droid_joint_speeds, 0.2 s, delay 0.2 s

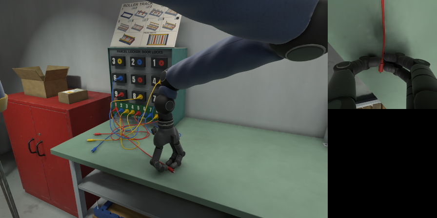R joints 65 56 -97 113 -76 -24 173, 556 -356 3, -4 -9 -100, 90 -44 0, 6, tips 0 -16 159, 15 12 159, -15 13 160. Torso joints 853. Base. Camera -42 -608 464, 86 40 -31, 42 -91 1

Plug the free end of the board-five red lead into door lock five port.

[0.00, 0.00, 0.00, 0.01, -0.01, 0.00, 0.01, 0.96, 0.000, 0.000, 0.000, 0.000, -0.011, 0.001, 0.000, 0.000, 0.000, -0.001, 0.000, 0.000, 0.00]
